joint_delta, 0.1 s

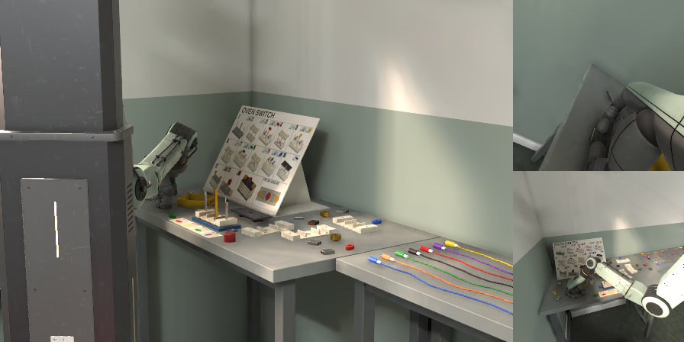R joints 16 13 95 26 -79 -42, 634 -46 -3, 3 1 -100, 88 47 3, 6, tips 22 38 128, 24 73 130, 8 52 82, -13 48 73. Torso joints 622. Base. Camera -1642 -491 545, 98 7 -19, 7 -100 0

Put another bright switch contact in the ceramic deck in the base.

R500500498499501500499m500500500r500500501
